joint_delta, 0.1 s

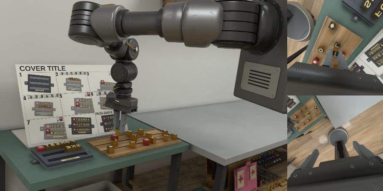R joints 140 3 -89 115 -67 46 -147, 318 7 451, 0 0 -100, 0 -100 0, 110. L joints 85 50 -104 102 -73 -7 86, 483 366 73, 0 0 -100, 83 56 0, 17. Torso joints 798. Camera -509 710 430, 90 -39 -21, -37 -92 10

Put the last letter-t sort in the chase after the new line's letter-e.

R501501500500500501499500 L502581497490507509624483
